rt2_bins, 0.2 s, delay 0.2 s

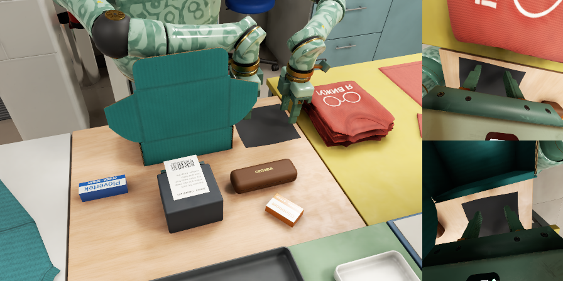R 433 100 65, -1 3 -100, -98 19 1, 50. L 465 229 28, -3 -6 -100, 98 -20 -2, 50. Base. Camera 1089 -287 656, -67 30 -68, 42 91 -2

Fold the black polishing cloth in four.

0 129 128 123 128 128 128 140 128 128 128 128 128 128 140 128 128 128
